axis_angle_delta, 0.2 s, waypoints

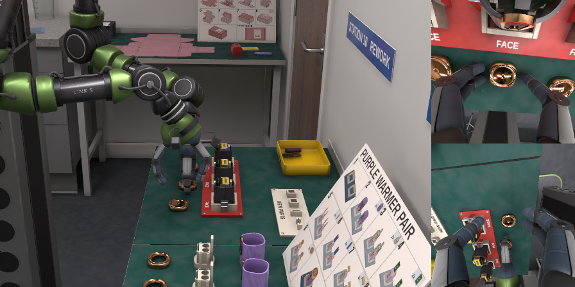R 332 -174 118, 0 0 -100, -100 0 0, 65, tips 0 -42 146, 12 40 147, -12 40 146. L 338 7 17, 0 0 -100, 2 -100 0, 62, tips 0 40 146, 12 -39 147, -12 -39 147. Base. Camera 410 -1378 706, 0 92 -39, 100 1 1

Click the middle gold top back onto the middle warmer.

right position: 0.0 0.0 0.0; rotation: -0.06 -0.72 -0.69 0.2; gripper: 6.2; thumb: 0.0 0.2 0.0; index: 0.0 -0.2 0.0; middle: 0.0 -0.1 0.0
left position: 0.0 0.0 0.0; rotation: 0.14 0.13 -0.98 0.5; gripper: 3.8; thumb: 0.0 -1.2 0.0; index: 0.0 1.2 0.0; middle: 0.0 1.2 0.0
base: 0.0 0.0 0.0
